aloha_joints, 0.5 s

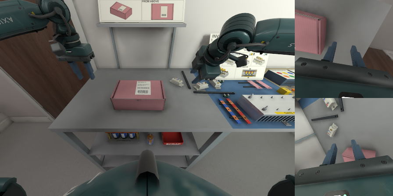R joints 127 51 -112 116 -95 72 -25, 499 -207 963, 54 0 -84, -84 0 -54, 40. L joints 119 48 -102 91 -72 98 43, 483 259 973, 4 1 -100, 1 100 1, 40. Torso joints 247. Base. Head 0 42. Camera 113 1 1182, 74 0 -67, 0 -100 0
[2.081, 0.829, -1.788, 1.594, -1.260, 1.706, 0.744, 0.36, 2.225, 0.892, -1.960, 2.024, -1.663, 1.254, -0.430, 0.37, 0.247, 0.000, 0.000, 0.000, -0.001, 0.733]

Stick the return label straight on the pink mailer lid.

[2.079, 0.828, -1.790, 1.591, -1.266, 1.710, 0.740, 0.36, 2.225, 0.891, -1.961, 2.024, -1.663, 1.255, -0.429, 0.37, 0.247, 0.000, 0.000, 0.000, 0.000, 0.733]
